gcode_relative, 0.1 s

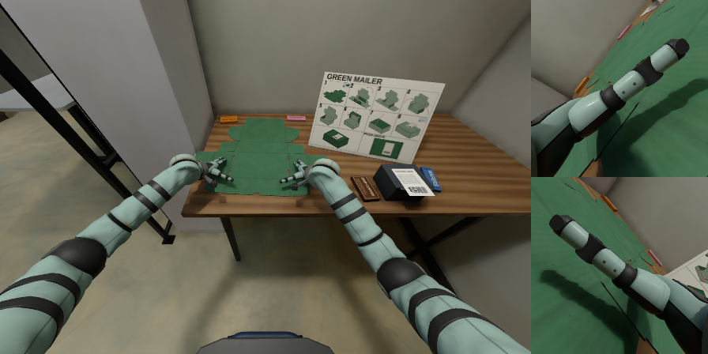R 654 -138 756, 12 2 -99, 99 12 12, 81, tips 103 1 26, 22 123 78, 3 133 80. L 674 192 755, 12 -3 -99, -97 23 -13, 81, tips 103 -2 27, 22 -123 78, 3 -134 79. Base. Head 0 34. Camera 195 0 1280, 68 0 -73, 0 -100 0

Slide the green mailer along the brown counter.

T1 G91 G1 X0.5 Y0.0 Z-0.5
T1 M100 (index) 1.2 0.9 -1.2
T1 M100 (middle) 0.7 -4.0 3.6
T2 M100 (index) 0.5 2.8 2.4
T2 M100 (middle) 0.5 2.9 2.5
